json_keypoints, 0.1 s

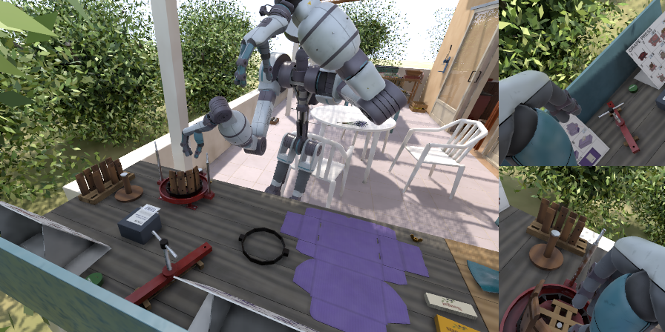R 727 -126 266, 14 -1 -99, 28 -96 5, 22, tips 21 36 153, 30 78 155, 6 79 154. L 692 202 635, 0 0 -100, -100 0 0, 119, tips 21 14 152, 30 -130 154, 6 -130 154. Base. Camera 1272 682 743, -66 -56 -49, -66 75 4
{"right": {"points": [710.1, -124.8, 384.5, 721.1, -106.3, 264.6, 733.0, -146.4, 266.8], "thumb": [21.3, 36.4, 153.0], "index": [30.2, 78.5, 154.6], "middle": [5.6, 78.9, 154.1]}, "left": {"points": [692.4, 202.3, 754.7, 622.9, 202.5, 634.7, 761.9, 202.4, 634.7], "thumb": [21.5, 13.6, 151.9], "index": [29.9, -129.6, 153.6], "middle": [5.8, -130.1, 154.5]}, "base": [0.0, 0.0, 0.000]}

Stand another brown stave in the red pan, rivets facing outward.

{"right": {"points": [724.1, -150.5, 426.6, 733.3, -133.3, 306.3, 745.7, -173.8, 309.0], "thumb": [21.9, 35.6, 153.0], "index": [30.2, 78.7, 154.6], "middle": [5.6, 78.4, 154.1]}, "left": {"points": [693.3, 201.6, 753.6, 623.7, 201.8, 633.7, 762.7, 201.8, 633.5]}}
